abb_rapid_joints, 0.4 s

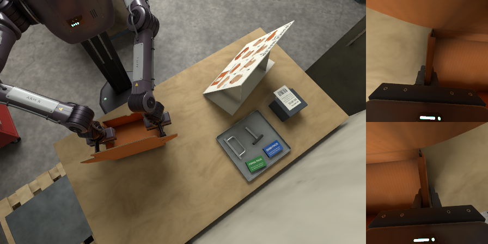R joints 98 31 -117 80 -69 11 155, 554 -198 907, 0 0 -100, -28 -96 0, 18. L joints 91 -8 -123 33 -72 28 119, 623 37 908, -1 0 -100, -28 -96 0, 9. Torso joints 758. Base. Camera 905 -23 1786, -26 18 -95, 55 84 1
T_ROB_R: MoveAbsJ [98.3,30.8,-116.9,79.5,-68.9,10.7,155.5], vmax, fine, tool0;
T_ROB_R: g_MoveTo 17.6;
T_ROB_L: MoveAbsJ [91.4,-8.3,-122.6,33.3,-72.0,27.8,119.5], vmax, fine, tool0;
T_ROB_L: g_MoveTo 9.3;
Set_torso [757.7];
Set_base [0.0,0.0,0.0];

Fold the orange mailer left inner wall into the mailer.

T_ROB_R: MoveAbsJ [98.2,30.8,-116.9,79.9,-68.7,10.2,155.8], vmax, fine, tool0;
T_ROB_R: g_MoveTo 24.5;
T_ROB_L: MoveAbsJ [91.3,-7.8,-122.1,34.1,-71.5,27.0,119.8], vmax, fine, tool0;
T_ROB_L: g_MoveTo 16.3;
Set_base [0.1,0.0,0.0];
